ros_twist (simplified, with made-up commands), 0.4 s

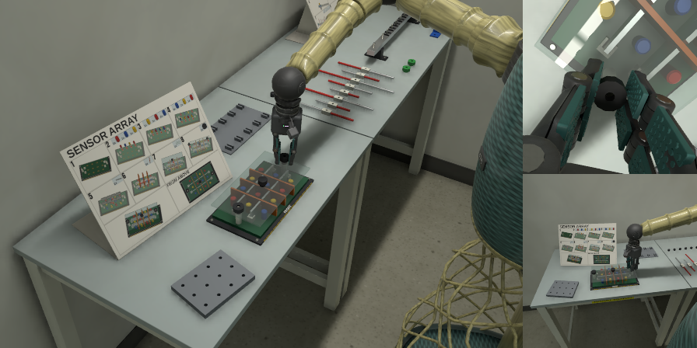R 660 -210 83, 1 0 -100, 100 5 1, 25. Camera 549 1049 1058, 11 -76 -64, -99 -15 1

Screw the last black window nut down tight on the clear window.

twist: {linear: {x: 0.000, y: 0.000, z: 0.000}, angular: {x: 0.00, y: 0.00, z: -0.11}}
gripper: {position: 0.000}
